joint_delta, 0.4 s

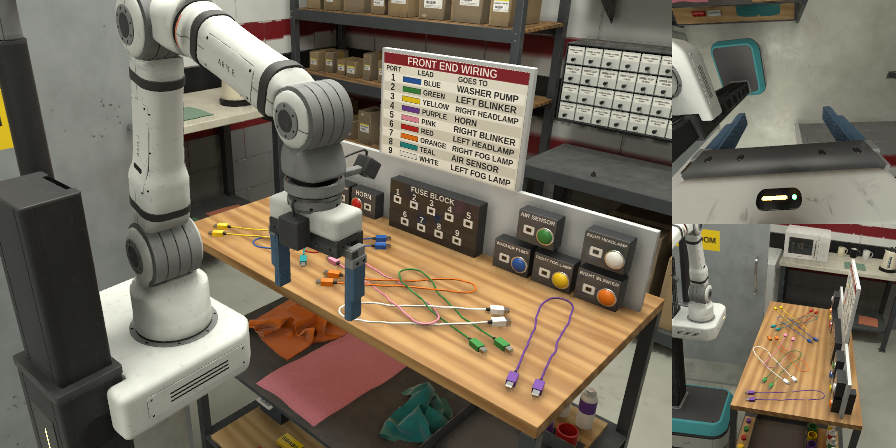R joints 97 5 101 0 74 -97, 3 -437 359, 0 0 -100, 0 -100 0, 110. Torso joints 554. Base. Camera -469 -897 748, 68 61 -41, 67 -74 0

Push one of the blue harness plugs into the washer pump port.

R500499500499500500500 B569500496
